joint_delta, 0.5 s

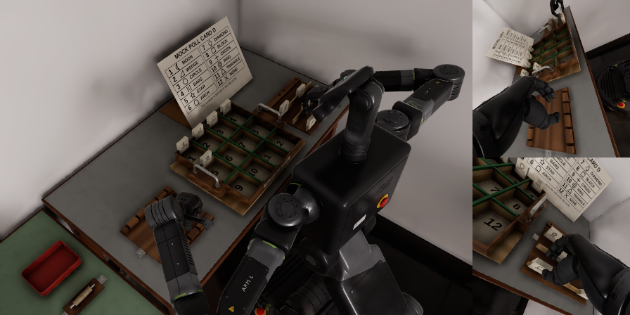R joints 86 92 -93 133 59 -50 40, 373 -332 87, 1 0 -100, 98 20 1, 28, tips 15 25 125, 24 68 126, 6 68 125, -10 40 66, -21 39 59. L joints 103 113 -89 134 116 -68 -39, 255 347 165, 1 0 -100, -54 84 0, 30, tips 15 -25 124, 24 -70 125, 7 -69 125, -10 -41 66, -22 -39 60. Torso joints 254. Base. Camera -261 634 1150, 48 -42 -77, -66 -75 1

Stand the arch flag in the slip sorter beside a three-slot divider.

R466484475486445531532494t500504500i500497499m500498500r500500500l500500500 L500500500500500500500501t500501500i500500500m500500500r500500499l500500500 B500500500
